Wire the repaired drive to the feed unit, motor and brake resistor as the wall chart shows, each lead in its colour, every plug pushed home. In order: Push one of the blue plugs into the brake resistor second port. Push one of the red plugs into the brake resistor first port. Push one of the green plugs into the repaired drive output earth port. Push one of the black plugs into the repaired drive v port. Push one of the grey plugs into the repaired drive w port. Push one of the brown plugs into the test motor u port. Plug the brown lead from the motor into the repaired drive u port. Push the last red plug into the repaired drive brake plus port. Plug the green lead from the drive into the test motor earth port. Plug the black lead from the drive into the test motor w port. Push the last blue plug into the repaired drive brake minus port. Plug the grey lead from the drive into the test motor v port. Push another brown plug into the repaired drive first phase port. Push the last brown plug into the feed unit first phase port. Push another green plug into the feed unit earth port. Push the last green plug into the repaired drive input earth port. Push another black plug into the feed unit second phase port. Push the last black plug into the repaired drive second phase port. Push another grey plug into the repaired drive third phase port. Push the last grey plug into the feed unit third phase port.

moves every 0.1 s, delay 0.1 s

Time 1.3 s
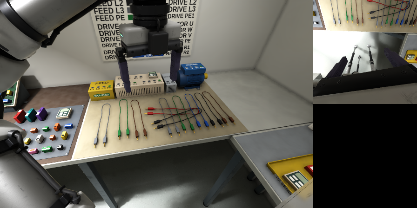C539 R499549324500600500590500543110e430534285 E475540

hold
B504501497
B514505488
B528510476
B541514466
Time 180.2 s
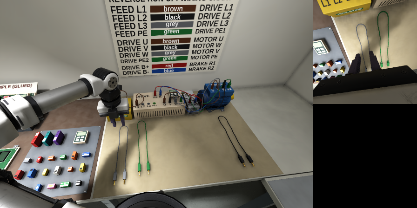C543 R463626343503599490599499517026e418555272 E494543

R518511478481499497500
R518513478481499497500
R517515478481499497500
R518517478482500497500
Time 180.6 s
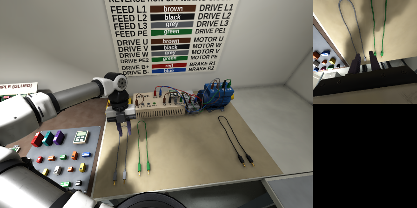C543 R470631334507593463598500518026e420559282 E494543

R519519478482500497500
R518520478481499497500
R516519480483499497500
R513515484487500498500
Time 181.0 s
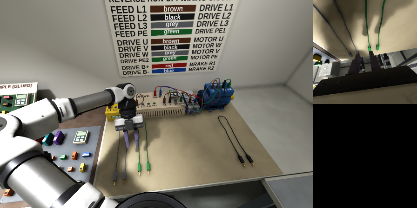C543 R478640324512578439598500519026e422568290 E494543

R509510489491500499500
hold
R501501499
hold
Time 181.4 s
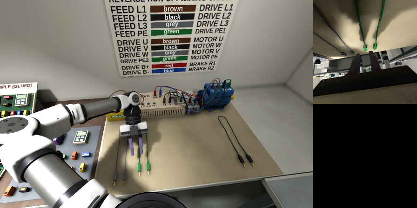C543 R481643320513571431598501519026e423572293 E494543

hold
R501506494500501499500
R503512487500502499500
R503515483500502500500
R503515483500502500500e498503497
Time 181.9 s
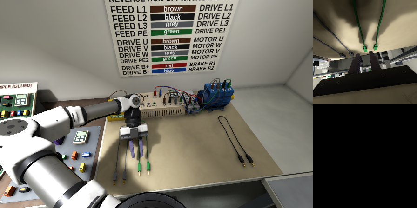C543 R482647317512571431598500518026e422574291 E494543

R504515484500503500500
R503513487
R502508492
hold
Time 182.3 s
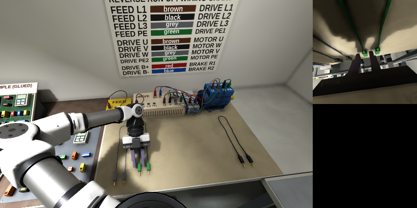C543 R484653310510571430599501515026e421576290 E494543

hold
R500499500500500500474
hold
hold
hold
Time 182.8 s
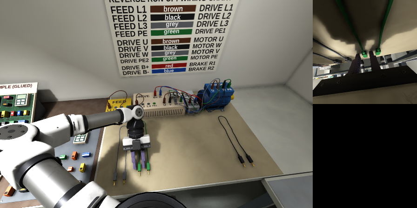C543 R484653310510571430599501515026e421576290 E494543

hold
hold
hold
hold
R498487505505501500500
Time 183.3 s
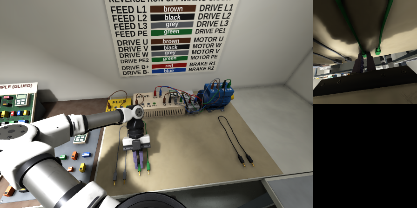C543 R484653310510571430599501515011e421576290 E494543

R497473510510503499500
R495465515514503498500
R494464520516503498500
R493468524517504498500
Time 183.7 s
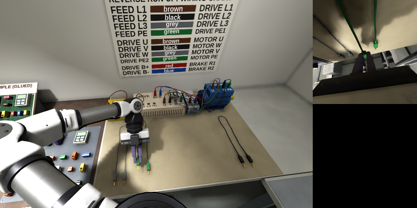C543 R482641315509581443599497511011e419566284 E494543

R492474526517504499500
R491480528517504499500
R491484530517504498500
R491487532517504498500e497494488
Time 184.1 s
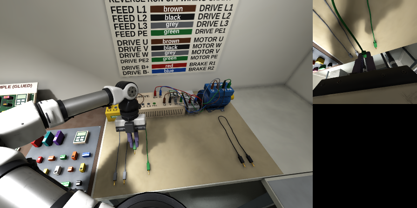C543 R478631327507593465600493503011e418560277 E494543

R491488532518504498500
R490488532518503498500
R490487532517503498500
R490488532517504499500
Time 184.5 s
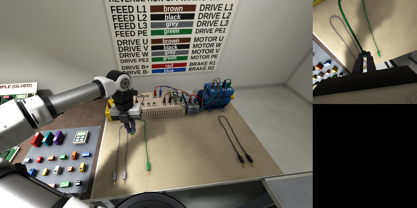C543 R474625340509599490599490496011e417560273 E494543

R491488532518504499500
R491488532518504498500
R491488532518504498500
R491488533517504498500
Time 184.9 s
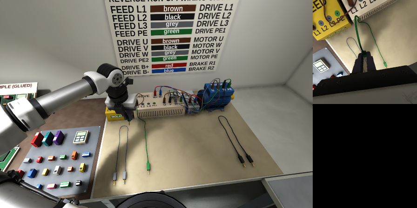C543 R470619354511598515599491487011e415563269 E494543

R490487533517504498500
R490487532518503499500
R491488532518503499500
R491488533518504498500
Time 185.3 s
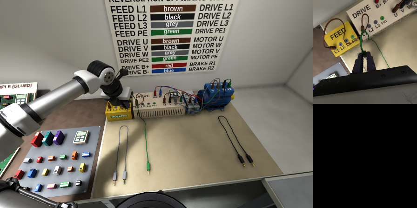C543 R466614368515591539598493479011e413568267 E494543

R491489533518504498500
R491494531518504498500
R492502528517503498500
R495518520513502499500
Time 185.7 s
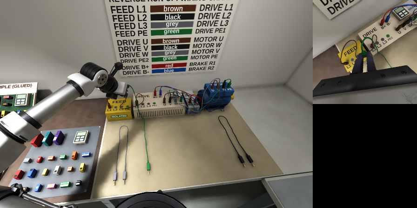C543 R462610382520577560596497472011e412578266 E494543

R498532511508502499500
R500534504504501500500
R501528500
R501515499500500500500
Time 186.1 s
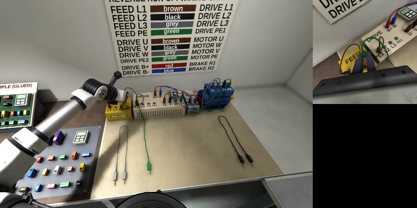C543 R461623387522570567595499470011e412588265 E494543

R500505500
hold
hold
R501506499501500501500
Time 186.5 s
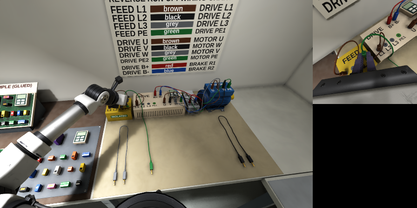C543 R461625387523570567595499469011e412589265 E494543

R501512499501500502500
R501511499
R500508499
R500508499
